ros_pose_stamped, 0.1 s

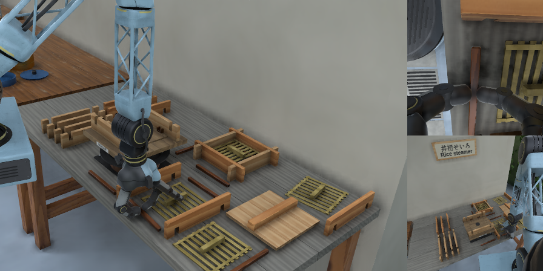R 451 -83 18, 10 2 -99, 97 23 10, 5, tips 0 -17 157, 30 116 165, 0 12 159, -30 116 165. Base. Camera 79 -1117 847, 42 78 -46, 89 -44 6
pose: {position: {x: 0.4513, y: -0.0829, z: 0.0185}, orientation: {x: 0.620, y: 0.783, z: 0.041, w: 0.033}}
gripper: {position: 0.0051}
thumb: {thumb_x: 0.0000, thumb_y: -0.0168, thumb_z: 0.1573}
index: {index_x: 0.0303, index_y: 0.1160, index_z: 0.1645}
middle: {middle_x: 0.0000, middle_y: 0.0116, middle_z: 0.1593}
ring: {ring_x: -0.0303, ring_y: 0.1159, ring_z: 0.1646}
base: {forward: 0.0000, left: 0.0000, turn_left: 0.000}

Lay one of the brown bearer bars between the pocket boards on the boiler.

pose: {position: {x: 0.4524, y: -0.0830, z: 0.0604}, orientation: {x: 0.620, y: 0.783, z: 0.041, w: 0.033}}
gripper: {position: 0.0000}
thumb: {thumb_x: 0.0000, thumb_y: -0.0137, thumb_z: 0.1561}
index: {index_x: 0.0303, index_y: 0.1110, index_z: 0.1675}
middle: {middle_x: 0.0000, middle_y: 0.0066, middle_z: 0.1573}
ring: {ring_x: -0.0303, ring_y: 0.1119, ring_z: 0.1676}
